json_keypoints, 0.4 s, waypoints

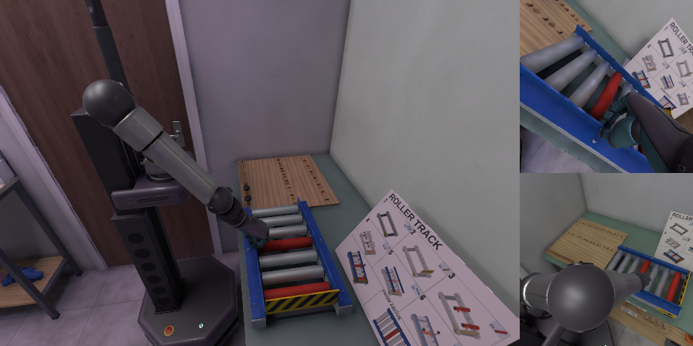R 365 -267 87, -8 -4 -100, 100 4 -9, 0, tips 15 39 124, 23 53 125, 7 53 125, -10 43 56, -22 41 51. Base. Camera 325 -833 745, 9 83 -55, 99 -13 -3
{"arm": {"points": [375.0, -262.4, 206.6, 354.9, -267.7, 88.0, 374.8, -267.0, 86.3], "thumb": [14.9, 38.9, 124.5], "index": [23.4, 53.3, 125.0], "middle": [7.2, 52.7, 125.1], "ring": [-10.3, 42.9, 55.8], "little": [-21.8, 41.4, 50.9]}, "base": [0.0, 0.0, 0.000]}

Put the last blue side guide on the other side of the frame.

{"arm": {"points": [374.7, -263.5, 205.1, 346.5, -268.0, 87.1, 383.2, -266.7, 84.0], "thumb": [14.9, 29.0, 123.9], "index": [23.9, 64.2, 125.1], "middle": [7.2, 64.5, 125.4], "ring": [-10.3, 41.9, 57.8], "little": [-21.3, 40.9, 51.4]}, "base": [-0.1, 0.1, 0.000]}
